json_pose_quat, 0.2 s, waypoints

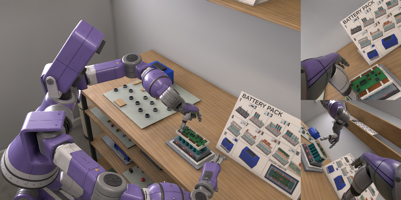R 657 -246 151, 56 48 -67, 21 71 68, 96, tips 15 -12 123, 21 106 124, 4 106 125, -13 107 122. L 612 65 143, 3 -2 -100, -84 -55 -2, 72, tips 15 12 123, 15 -106 124, 6 -44 74, -10 -40 66. Base. Camera 367 -1087 1105, 4 82 -57, 100 -8 -3
{"right": {"position": [0.657, -0.246, 0.151], "rotation": [0.240, 0.205, 0.892, 0.324], "gripper": 0.096, "thumb": [0.015, -0.012, 0.123], "index": [0.021, 0.106, 0.124], "middle": [0.004, 0.106, 0.125], "ring": [-0.013, 0.107, 0.122]}, "left": {"position": [0.612, 0.065, 0.143], "rotation": [0.001, 0.879, -0.476, 0.019], "gripper": 0.072, "thumb": [0.015, 0.012, 0.123], "index": [0.015, -0.106, 0.124], "middle": [0.006, -0.044, 0.074], "ring": [-0.010, -0.040, 0.066]}, "base": [0.000, 0.000, 0.000]}

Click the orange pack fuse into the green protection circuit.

{"right": {"position": [0.656, -0.245, 0.152], "rotation": [0.243, 0.198, 0.893, 0.323]}, "left": {"position": [0.607, 0.081, 0.156], "gripper": 0.057, "thumb": [0.015, -0.001, 0.125], "index": [0.015, -0.098, 0.126], "middle": [0.006, -0.044, 0.073], "ring": [-0.010, -0.040, 0.065]}}
